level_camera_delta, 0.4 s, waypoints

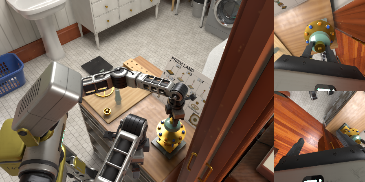R -8 752 344, 0 100 0, -5 0 100, 110. L 171 914 613, 0 100 0, 18 0 -98, 42. Base. Camera 1151, 0 75 66, 100 0 0

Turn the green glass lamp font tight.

R500500500 L501500499501441500480 B500500500
